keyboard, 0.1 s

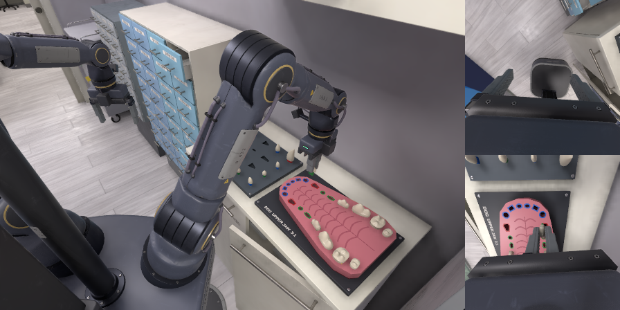R 216 568 576, 0 100 0, 76 0 65, 10. L -406 499 761, 0 100 0, 99 0 -11, 110. Base. Camera 1454, -3 66 75, 100 4 0

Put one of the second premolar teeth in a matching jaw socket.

R> d12 f4 s14 q1 x10
